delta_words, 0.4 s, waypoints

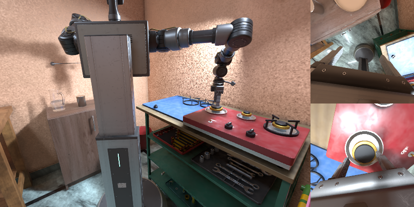R 411 294 932, 0 100 0, -22 0 -98, 79. L -412 44 1389, 0 100 0, 100 0 3, 110. Base. Camera 436, -1 30 95, 100 2 0

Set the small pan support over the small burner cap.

R right 17 up 8 away 107 ccw 2 close 54 L left 1
